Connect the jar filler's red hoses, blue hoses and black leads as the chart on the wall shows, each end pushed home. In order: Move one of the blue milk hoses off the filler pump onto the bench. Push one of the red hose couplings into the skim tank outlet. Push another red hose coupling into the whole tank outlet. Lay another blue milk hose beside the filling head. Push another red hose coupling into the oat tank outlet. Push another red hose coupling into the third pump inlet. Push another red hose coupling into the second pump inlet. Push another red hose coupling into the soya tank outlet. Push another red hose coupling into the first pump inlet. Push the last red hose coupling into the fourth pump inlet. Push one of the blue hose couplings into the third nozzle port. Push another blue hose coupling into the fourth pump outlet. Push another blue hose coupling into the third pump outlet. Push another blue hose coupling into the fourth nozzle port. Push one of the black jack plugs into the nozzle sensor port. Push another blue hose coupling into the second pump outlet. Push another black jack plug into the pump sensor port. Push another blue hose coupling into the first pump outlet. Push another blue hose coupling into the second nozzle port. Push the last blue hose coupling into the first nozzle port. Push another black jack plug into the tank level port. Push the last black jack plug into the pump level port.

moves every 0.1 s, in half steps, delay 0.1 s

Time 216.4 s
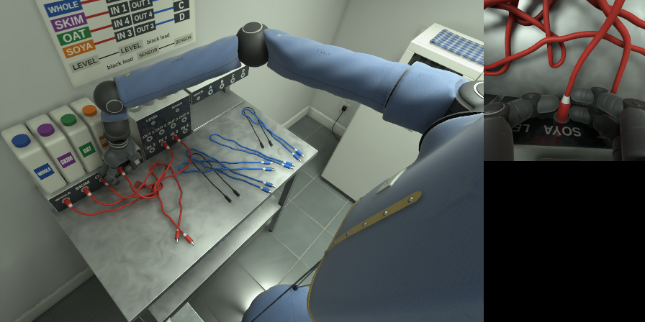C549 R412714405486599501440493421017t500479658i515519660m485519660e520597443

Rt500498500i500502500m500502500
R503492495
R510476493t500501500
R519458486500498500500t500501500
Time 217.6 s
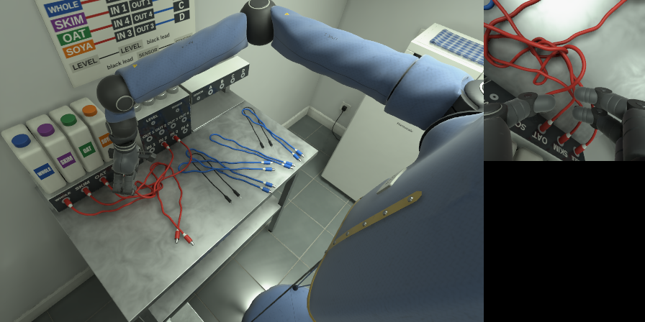C549 R427697384491599494505495400024t500476659i515523660m485522660e522582447

R533474442503422495500
R533480444503422497500
R539488449503424497500e483466478
R543494449503422497500e482468476
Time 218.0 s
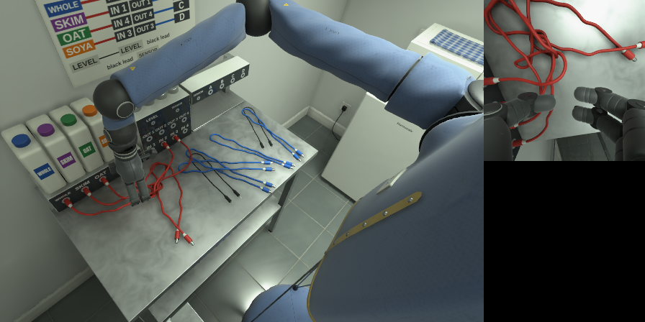C549 R435692372497600493560496420024t500476659i515523660m485522660e519573443

R549504454504422499500e488472483
R556512458504424499500
R562518462504424499500
R565526466504422501500
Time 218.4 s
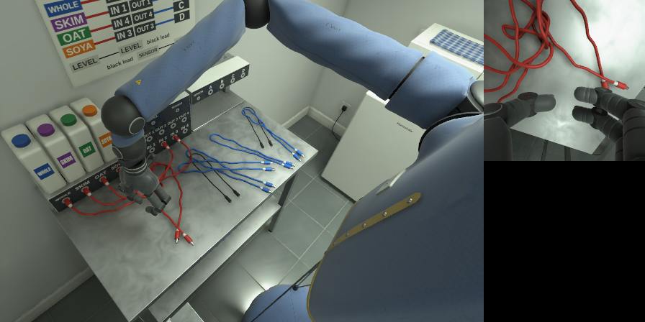C549 R446694363501600495595498468024t500476659i515523660m485522660e516566439

R567532467502422501500
R572536468502422501500e493492490
R570536468502424501500e493490490
R570534468502424501500
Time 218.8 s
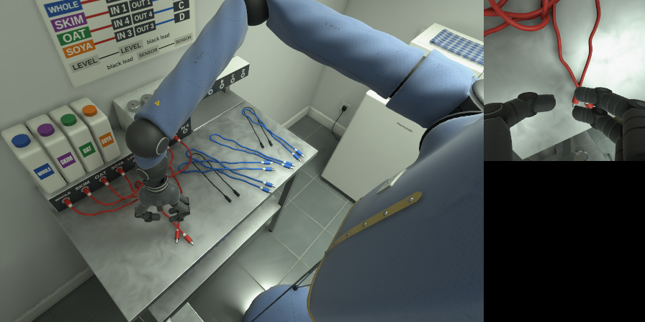C549 R461702357501600498596499527024t500476659i515523660m485522660e514563436

R564532470502430501500
R553524476501442502500
R541518483500458500500
R528512487500472500500
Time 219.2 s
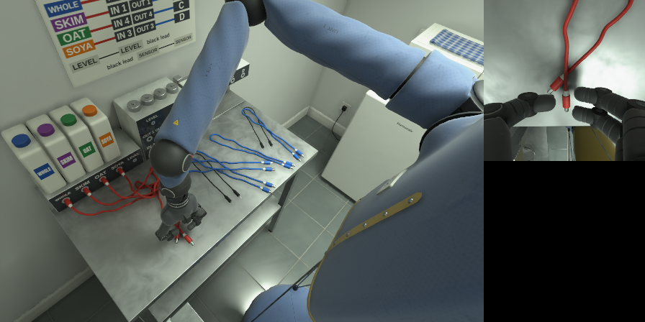C549 R474708351500600500572500569024t500476659i515523660m485522660e512563434

R512504492500486500500
R505500496
hold
hold
R497516497506500506500
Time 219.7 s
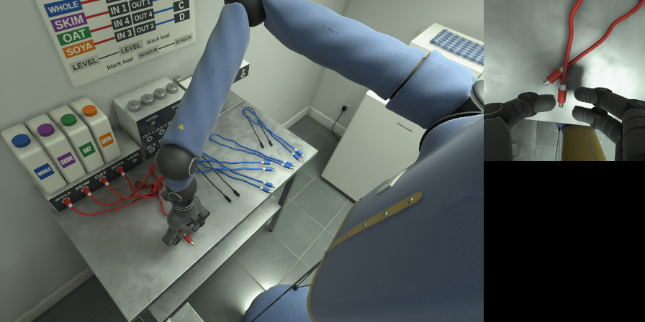C549 R477710350500600500565500576024t500476659i515523660m485522660e512563433

R493534498510498514500
R494542495e483524478
R499538498503498503500e491526490
R509528508502494501500e502520506
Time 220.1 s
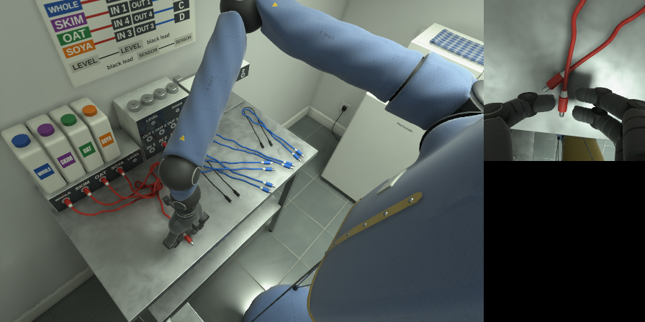C549 R475716350495600504565500576024t500476659i515523660m485522660e509566429

R514516512501490502500e508510514
R511506509
R505502503500498500500
R501500498
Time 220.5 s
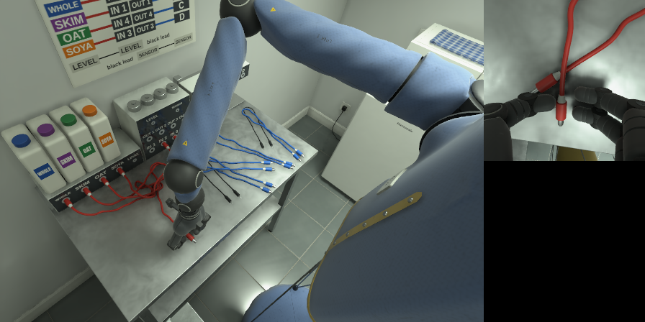C549 R477721353493600505561500580024t500476659i515523660m485522660e510569431

hold
hold
Rm500500501
R499500498500498500500
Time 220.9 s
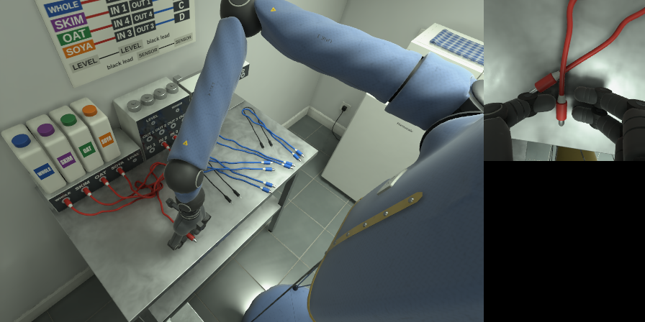C549 R477721353494600504560500580023t500476659i515523660m485522659e510569431

R499500496500488500500
R496500495500482500500t500503500i500496500m500498501
R497500497500488500500t500502499i500498499m500499500
R500500500t500506497i500495498m500497499
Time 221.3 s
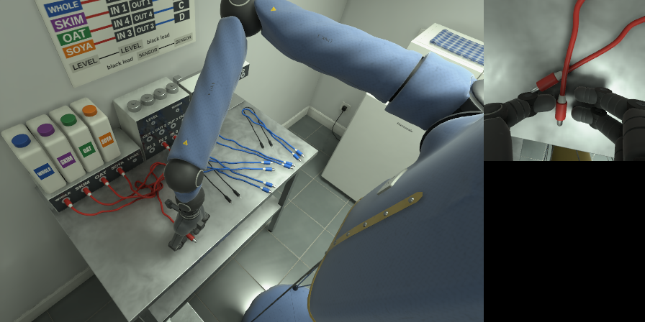C549 R477721352494600504554500584022t500477659i515522660m485521659e510568430

R502500499501498502500t500508496i500494497m500494498
Rm500495499
Rt500503500i500497500m500497500
R499498498
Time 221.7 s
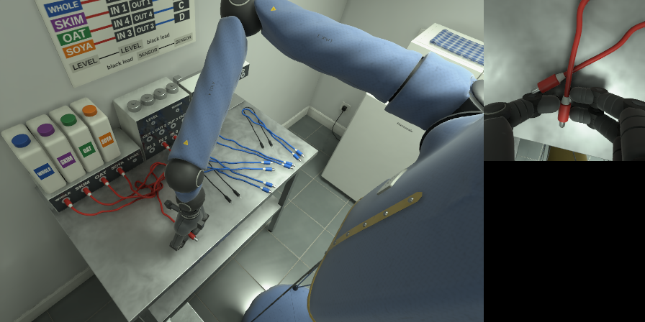C549 R477721353493600504552500585011t500483656i515516658m485517658e510568431

Rt500506498i500496499m500494498
Rt500508496i500493497m500492497
Rt500509496m500492497
Ri500493497m500492497
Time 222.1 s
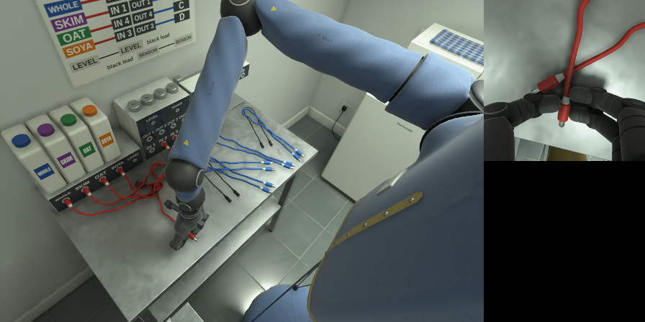C549 R477721353493600504552500585009t500484657i515515658m485516658e510568431

Rm500492497
Rt500509496
Ri500493497m500491497
hold
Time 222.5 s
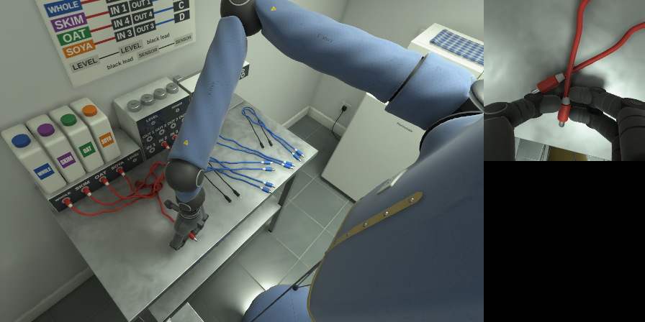C549 R477721353493600504552500585008t500485657i515515658m485516659e510568431

R501494498499500498500
R499476498496502493500
R497454503492506488500
R491444517490524486500
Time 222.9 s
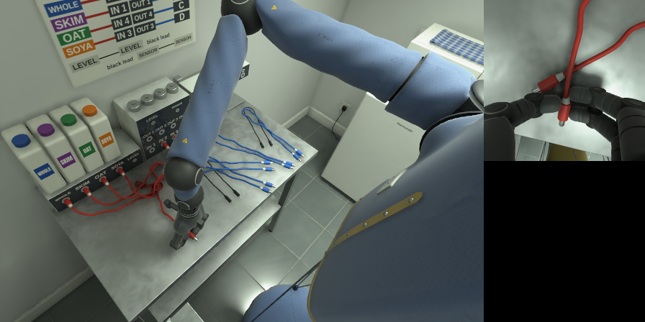C549 R477719353496600502553500585008t500485657i515515659m485516659e511567432

R486446531485546486500
R484452543481562487500
R481454548482568489500e569508584
R481454548481570493500e574512580
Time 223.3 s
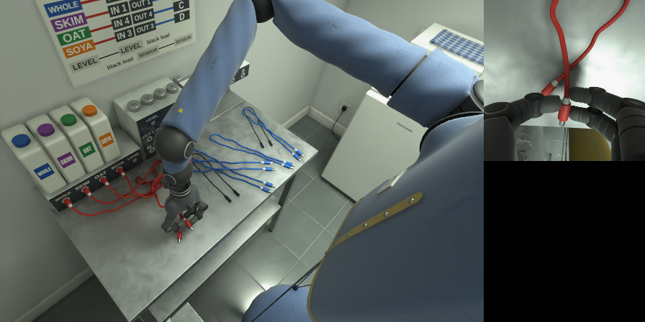C549 R475708359504600491576502565008t500485657i515515659m485516660e520564444

R482456545480570496500e584518583
R483460547480570498500
R483462547482570501500
R483470549485572505500
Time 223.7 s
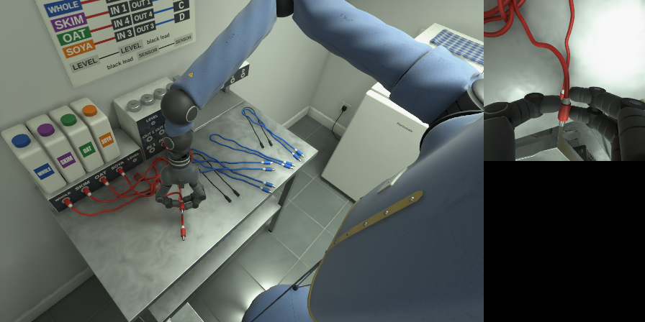C549 R471698369499597476599505516008t500485657i515515659m485516660e538567462

R483478549489572505500
R483486547492572507500e570524546
R480492546495574506500
R481500548499572504500
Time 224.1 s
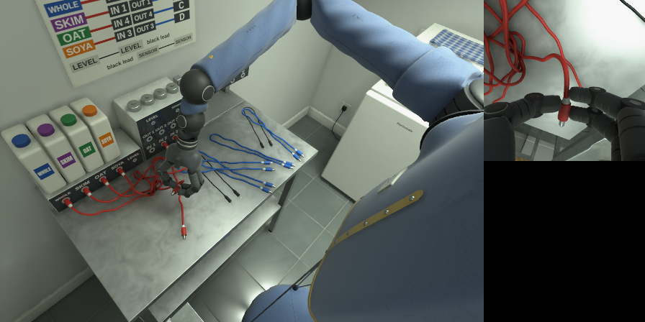C549 R466694381481594473592508461008t500485657i515515659m485516659e555573474

R481508548502572506500
R481510548504572505500e504518505
R481512548503574503500
R479512548505574503500
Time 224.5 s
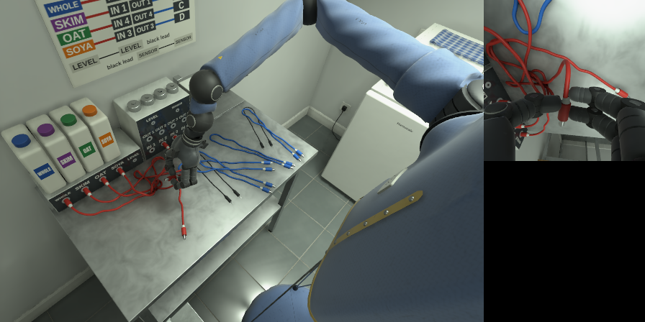C549 R462695392466593488557510418008t500485657i515515659m485516659e560577477

R478512546506572500500e457506475
R477512547506574500500e445502469
R477512547506574500500e439502464
R478514546506572498500e438508460
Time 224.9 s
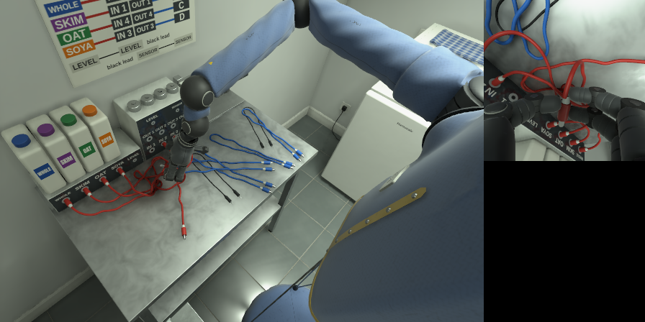C549 R457698404465593511504513401008t500485657i515515659m485516659e552579472

R475510547506572498500e426484449
R475520547504572493500e410456431
R471524549500566487500e412438424
R467532543494546479500e430462435
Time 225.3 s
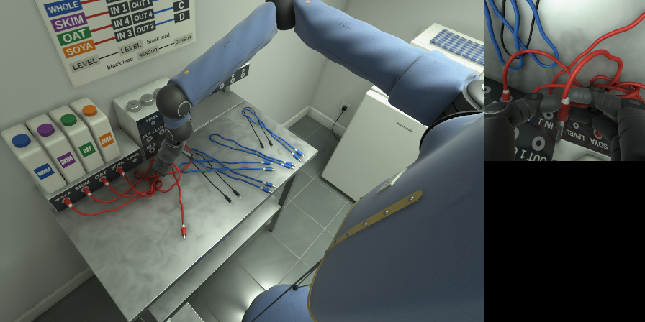C549 R452702416478593529452515414008t500485658i515514658m485516659e537575462

R469542535486522473500e456512459
R473540527484506474500
R481534520485500479500i500494498
R492518507491500490500t500507497i500495499m500493498
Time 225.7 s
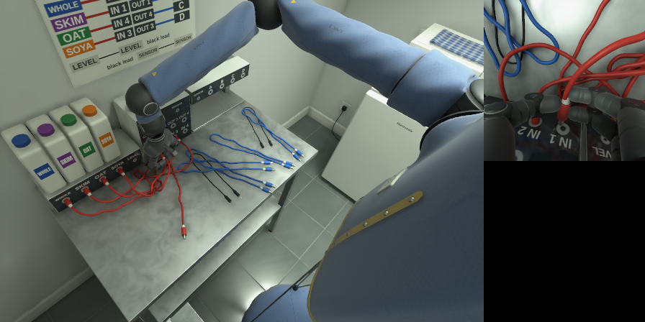C549 R446711425501597523437519425008t500485658i515514658m485516659e526574452

hold
R501496496
Rm500493497
hold
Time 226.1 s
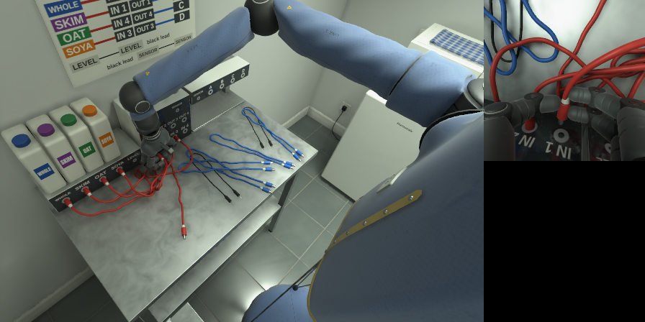C549 R445714426506598519437518424008t500484659i515514659m485515660e525576451

hold
hold
R502498499502500499500
hold
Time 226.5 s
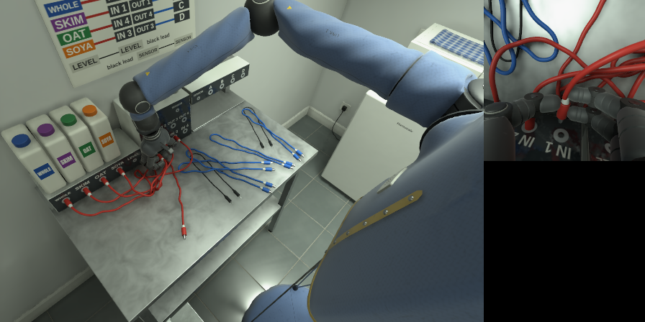C549 R444714426506598519437518424008t500484659i515514659m485515660e525576451

hold
hold
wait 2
R494496500503494503500
R487494504507490508500
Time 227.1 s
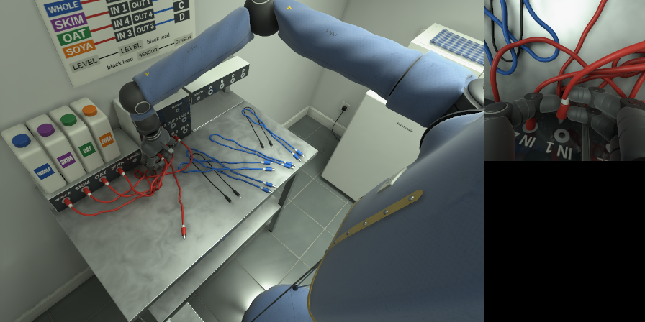C549 R445714426506598519437519424008t500484659i515514659m485515660e525576450

R483492507510490512500t500509495i500494498
R483494507507490510500
R487498506504494507500m500493497
R492502509503498503500
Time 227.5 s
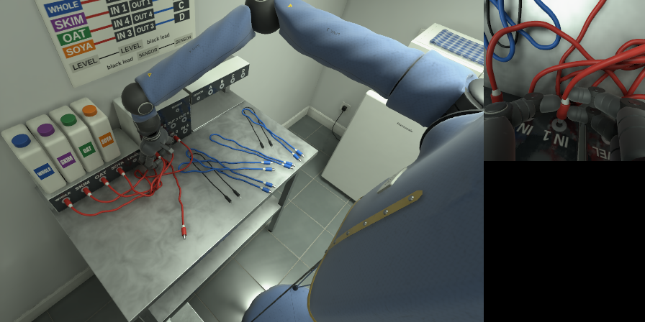C549 R441713428498597524442519421008t500484659i515514658m485515660e526575451

R492500507
R493498504t500510494i500493498m500492497
Rt500512493i500492497m500491496
hold
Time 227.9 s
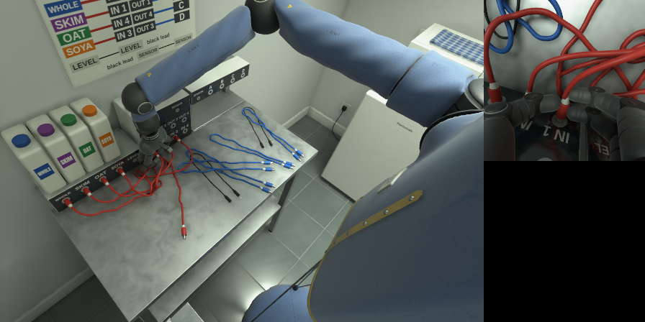C549 R439714430497597525442519420008t500484659i515514659m485514660e525575451

hold
R495498504t500514491i500490496m500489495
R490498507t500515491
R486498510i500489496
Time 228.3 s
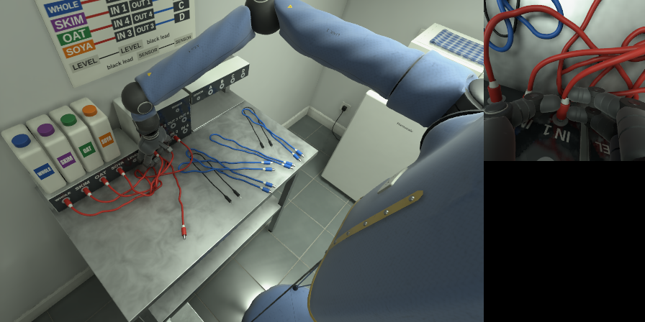C549 R438714430496597525442519420007t500484659i515513658m485514660e525575451

R485498513
hold
hold
R496498501
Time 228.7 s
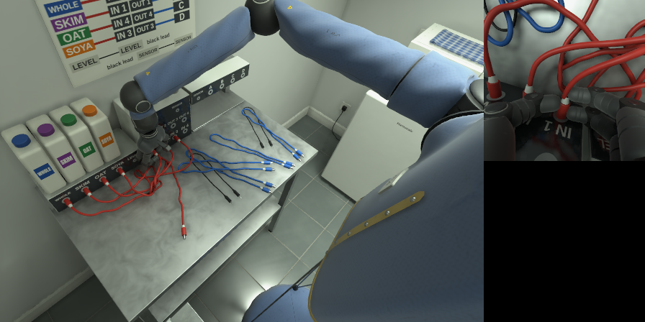C549 R437714432496597525442519420007t500484659i515513659m485514659e525576450

R499498498t500510493i500494497m500494496
R501498498t500500498i500502500m500502499
Rt500493500i500508501m500508500
Rt500492501i500509502m500508501
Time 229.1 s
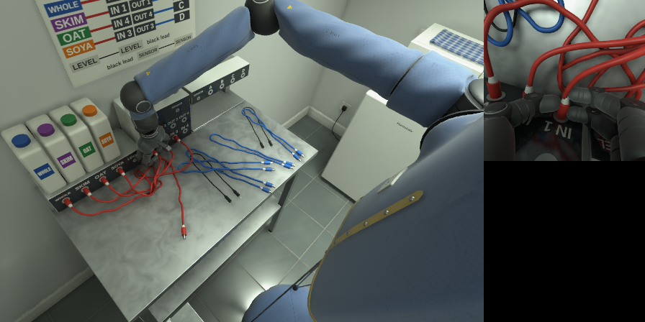C549 R437714432496597525442519420010t500483659i515515658m485515659e525576450

Rt500492501i500508502m500508502
Rt500494501i500504501m500503501
R503494495t500496500i500501500
R507478488
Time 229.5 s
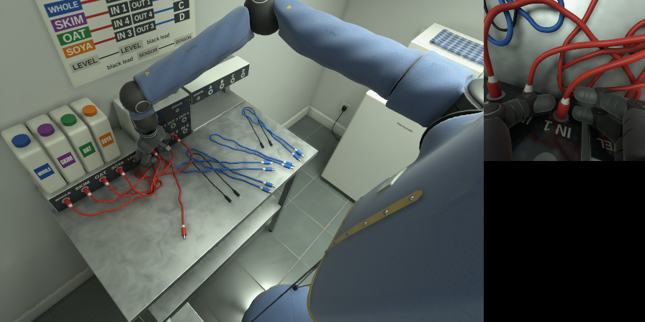C549 R437713431496597526442519420025t500475659i515523660m485523660e525576450

R514462477500498500500i500499500
R531452459500492500500t500502500
R547450442498482499500
R551452441495460497500e531458526
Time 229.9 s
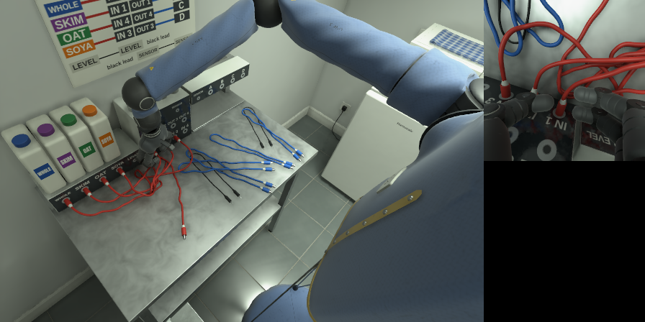C549 R442706425495597525446519418025t500474659i515522660m485523660e527571452

R550454443494436495500e538450530
R550458445494424495500t500501500e543454533
R546460444492422494500e543460531
R544464445493422492500e537464524
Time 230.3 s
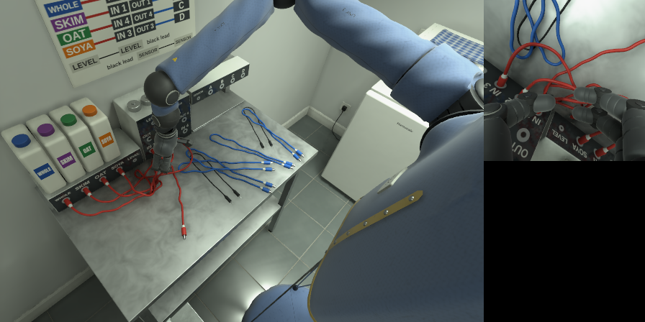C549 R453696413487598517491516402024t500476659i515522660m485522660e535560458

R541470444493422492500e528470517
R540482438495422491500e514476506
R536490433497422490500
R532504427497424490500
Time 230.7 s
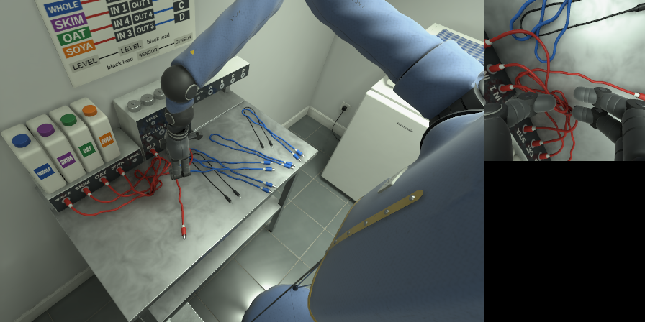C549 R462691400486599505549511414023t500476659i515522660m485522660e540552461

R527516423497422490500
R525530417500424492500e458506465
R521540412502424491500e443508450
R521546410504424493500e436514442
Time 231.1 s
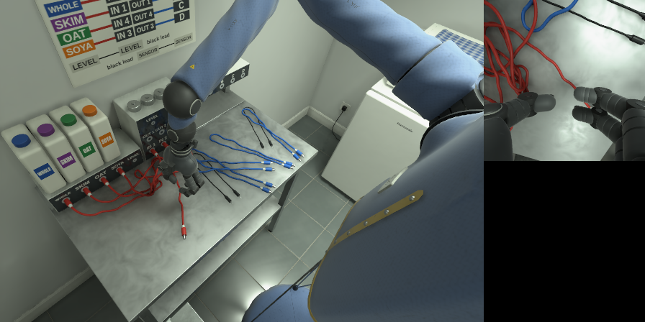C549 R468696382492600498590506456023t500476659i515522660m485522660e534551456

R519548411504426493500e435518436
R520544421505434494500e439520435
R515534433503446497500e452516446
R511522453503460497500e463510455
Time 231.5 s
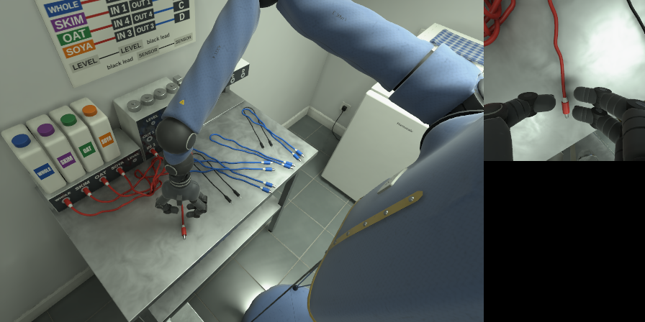C549 R472707364499600499600501509023t500476659i515522660m485522660e519554441

R509516468501474498500
R505506482500486500500
hold
hold
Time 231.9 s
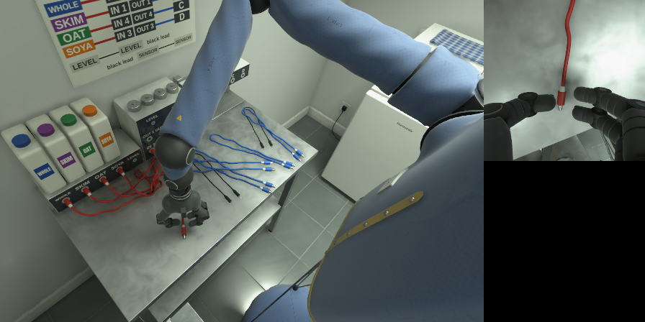C549 R474710359500600500596500526023t500476659i515522660m485522660e514555434

hold
hold
R499498496
R500498494
R501498496
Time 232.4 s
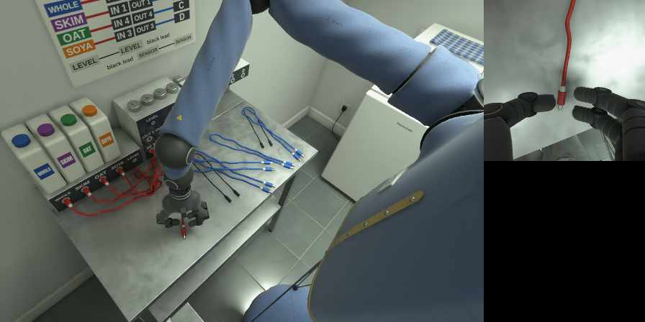C549 R473710358500600500597500526023t500476659i515522660m485522660e513555434

hold
hold
hold
R497518497495502497500
R494538495489502497500
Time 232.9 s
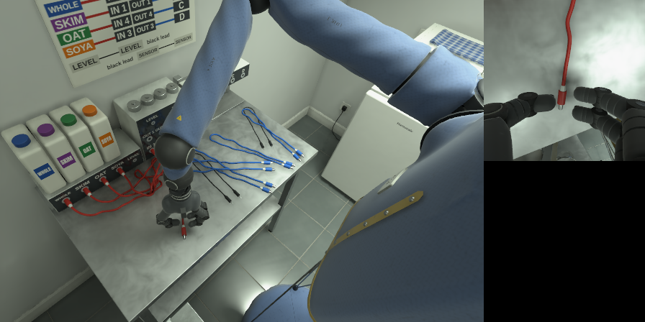C549 R473710358500600500597500526023t500476659i515522660m485522660e513555434

R497540497491502498500
R499530498
R501526496
R501524496t500503500i500497500m500497500
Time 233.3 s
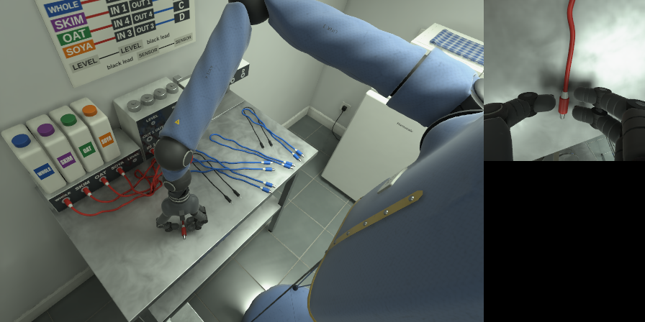C549 R473718358502600494597500524023t500476659i515522660m485522660e514564436

R504514499t500502499i500498499m500498499
R506502500t500503500i500497500m500497500
Rt500504500i500496501m500495500
hold
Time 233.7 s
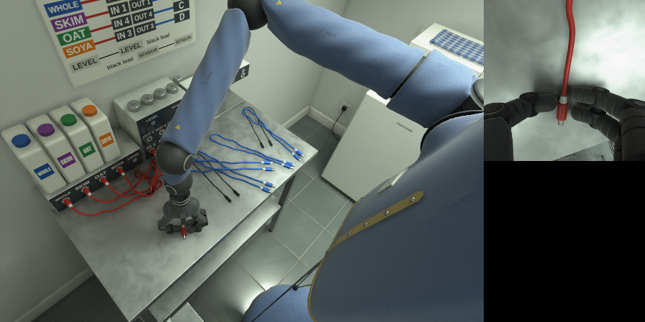C549 R473721358501600494597500525018t500479658i515519659m485520660e514566436

Rt500503500i500497501m500495500
Rt500503500i500496501m500498500
Rt500498500i500496501m500500499
Ri500496501
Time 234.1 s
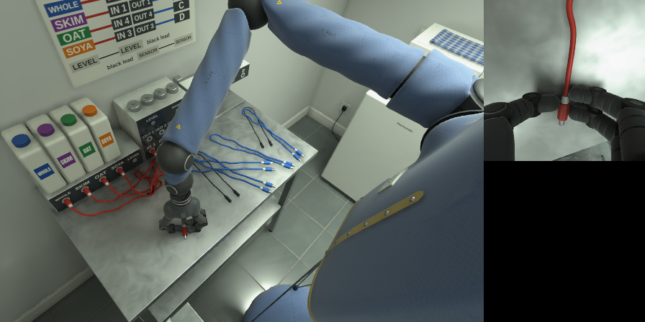C549 R473721358501600494597500524011t500482659i515515659m485516661e514566437

Ri500496501
Ri500496501
Ri500496501
Ri500496501
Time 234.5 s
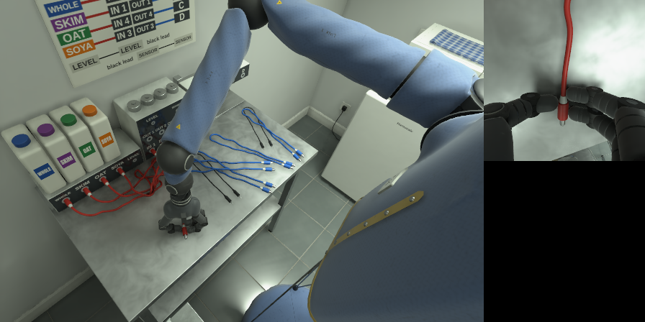C549 R474721358501600494597500524012t500480659i515511659m485517660e514566437

Ri500496501
Ri500496501
Rt500505498i500499499m500498499
Rt500509496i500496497m500494498
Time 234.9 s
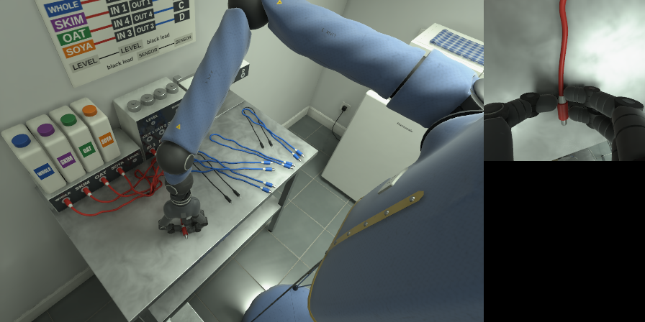C549 R474721358501600494597500524011t500479659i515508660m485517660e514566437

Rt500513493i500493495m500491496
Rt500512494i500492496
hold
hold
